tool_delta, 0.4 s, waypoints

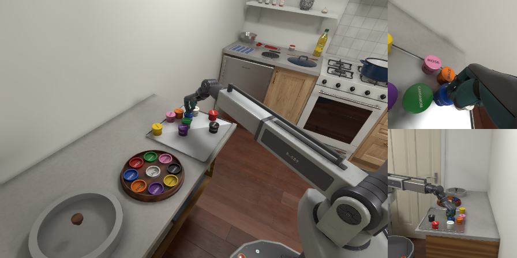R 30 641 1015, 0 100 1, -68 0 73, 0, tips 16 47 120, 24 54 121, 6 49 121, -8 30 67, -17 30 59. Camera 1565, 5 60 80, 100 -9 0

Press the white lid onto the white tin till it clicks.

R479508482500500500500t501515493i498492497m499493496r500500496l500501499
